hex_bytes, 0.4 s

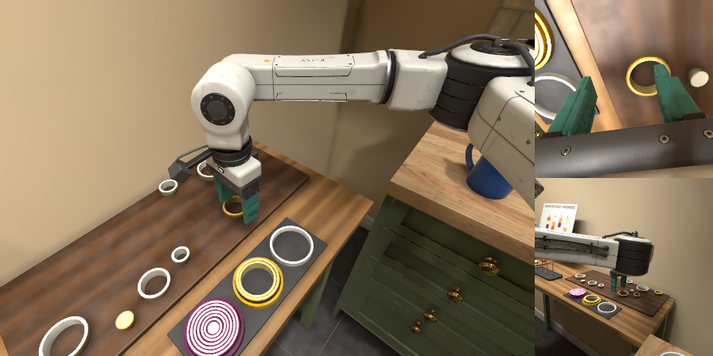R -58 393 337, 0 100 -1, -70 1 71, 65. Base. Camera 458, 0 69 72, 100 0 0

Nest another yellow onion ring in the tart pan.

76792A8648008008004FE800800800
